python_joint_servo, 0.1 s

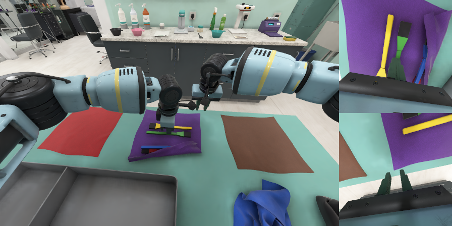R joints 128 26 -104 81 -89 77 -119, 619 -148 878, 15 -1 -99, 10 99 0, 25. L joints 122 11 -100 86 93 -81 -21, 515 2 843, 0 -1 -100, -100 9 0, 0. Torso joints 361. Base. Head 0 46. Camera 210 0 1264, 70 0 -72, 0 -100 0
right.servo_j([2.235, 0.452, -1.810, 1.408, -1.552, 1.336, -2.085])
right.gripper.move(0.025)
left.servo_j([2.132, 0.195, -1.739, 1.499, 1.617, -1.406, -0.367])
left.gripper.move(0.000)
torso.move(0.361)
base.move(0.000, 0.000, 0.000)
head.move(-0.001, 0.801)

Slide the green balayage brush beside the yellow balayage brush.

right.servo_j([2.235, 0.452, -1.810, 1.407, -1.552, 1.336, -2.086])
left.servo_j([2.127, 0.185, -1.736, 1.467, 1.616, -1.407, -0.395])
left.gripper.move(0.004)
